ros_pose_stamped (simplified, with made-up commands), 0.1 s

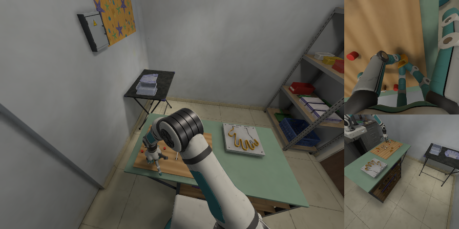R 404 409 857, 0 0 -100, -34 94 0, 14, tips 0 -17 146, 108 -35 133, 7 12 145, -7 12 146, -103 -33 138. Base. Head 11 44. Camera 22 206 1713, 70 14 -70, 20 -98 0
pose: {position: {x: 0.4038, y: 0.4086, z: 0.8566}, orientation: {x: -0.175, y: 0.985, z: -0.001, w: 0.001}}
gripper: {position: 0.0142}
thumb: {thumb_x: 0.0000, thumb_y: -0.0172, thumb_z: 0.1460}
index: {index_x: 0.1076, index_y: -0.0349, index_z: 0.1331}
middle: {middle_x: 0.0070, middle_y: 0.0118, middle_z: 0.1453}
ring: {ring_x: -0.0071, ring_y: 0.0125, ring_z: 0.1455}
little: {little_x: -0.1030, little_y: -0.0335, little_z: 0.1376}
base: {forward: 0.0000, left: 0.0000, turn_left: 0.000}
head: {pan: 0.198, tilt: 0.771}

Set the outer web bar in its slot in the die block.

pose: {position: {x: 0.4039, y: 0.4084, z: 0.8674}, orientation: {x: -0.175, y: 0.985, z: -0.001, w: 0.001}}
gripper: {position: 0.0000}
thumb: {thumb_x: 0.0000, thumb_y: 0.0032, thumb_z: 0.1331}
index: {index_x: 0.1016, index_y: -0.0329, index_z: 0.1382}
middle: {middle_x: 0.0002, middle_y: -0.0020, middle_z: 0.1365}
ring: {ring_x: 0.0007, ring_y: -0.0034, ring_z: 0.1357}
little: {little_x: -0.1010, little_y: -0.0325, little_z: 0.1396}
